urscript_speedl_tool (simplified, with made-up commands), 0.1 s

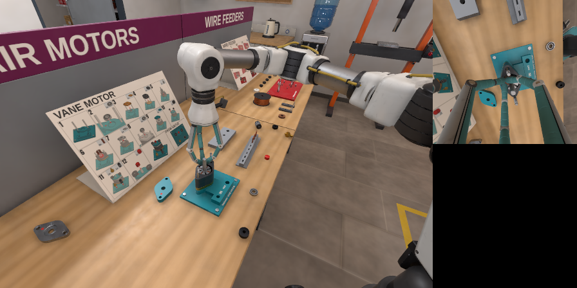R -26 427 470, 0 100 -3, 30 -3 -95, 0, tips 0 -4 199, 6 4 199, -6 3 199. Base. Camera 1377, 2 61 79, 100 -4 0

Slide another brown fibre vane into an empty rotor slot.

speedl(in_tool([-0.003, 0.002, 0.004, 0.00, 0.00, 0.00]), a=5)
rq_move(255)
set_thumb([0.000, 0.000, 0.000])
set_index([0.019, 0.006, -0.001])
set_middle([0.005, 0.014, -0.005])
set_base([0.000, 0.000, 0.00])
